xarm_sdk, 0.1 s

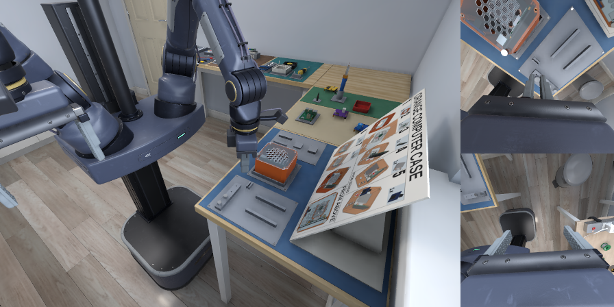R 362 -300 273, 0 0 -100, 0 -100 0, 110. L 465 44 92, 0 0 -100, 65 -76 0, 11. Base. Camera 716 -312 484, -50 60 -62, 78 62 -4
right.set_servo_cartesian([362.4, -300.0, 273.1, -179.9, 0.1, 0.0])
right.set_gripper_position(850)
left.set_servo_cartesian([465.0, 43.7, 91.7, -179.9, 0.3, 40.5])
left.set_gripper_position(81)
base.move(0.0, 0.0, 0.0)

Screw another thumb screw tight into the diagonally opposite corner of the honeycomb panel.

right.set_servo_cartesian([362.5, -299.9, 273.1, -180.0, 0.0, 0.0])
left.set_servo_cartesian([478.5, 73.8, 103.0, -180.1, -0.2, 68.0])
left.set_gripper_position(49)
